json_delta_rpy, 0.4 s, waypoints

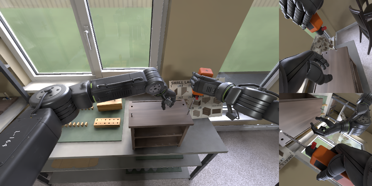R 539 -264 1196, 94 -24 -25, 24 97 -3, 30, tips 9 8 106, 18 56 108, 3 44 100, -10 44 98, -26 66 93. L 517 -145 1077, 0 0 -100, -57 82 0, 22, tips 12 -22 105, 20 -57 105, 5 -57 105, -8 -34 55, -18 -33 50. Base. Head -2 40. Camera 139 -5 1479, 76 -2 -64, -3 -100 0

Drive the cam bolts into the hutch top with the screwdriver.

{"right": {"position": {"x": -2.7, "y": 0.6, "z": -0.6}, "rotation": {"roll": -0.1, "pitch": -0.2, "yaw": 0.0}, "grip": 0.17, "thumb": {"thumb_x": -2.6, "thumb_y": 15.8, "thumb_z": -0.1}, "index": {"index_x": -0.9, "index_y": -17.4, "index_z": -4.8}, "middle": {"middle_x": 0.8, "middle_y": -10.2, "middle_z": -6.4}, "ring": {"ring_x": 0.8, "ring_y": -8.7, "ring_z": -4.9}, "little": {"little_x": 0.3, "little_y": -0.3, "little_z": 0.0}}, "left": {"position": {"x": 0.3, "y": -0.3, "z": 0.0}, "grip": 0.27, "thumb": {"thumb_x": 0.0, "thumb_y": -0.4, "thumb_z": 0.0}, "middle": {"middle_x": 0.0, "middle_y": 0.6, "middle_z": 0.0}, "ring": {"ring_x": 0.0, "ring_y": 0.0, "ring_z": -0.8}, "little": {"little_x": 0.2, "little_y": 0.0, "little_z": 0.1}}, "base": {"forward": -0.2, "left": -0.4, "turn_left": 0.0}, "head": {"pan": -0.2, "tilt": 0.0}}
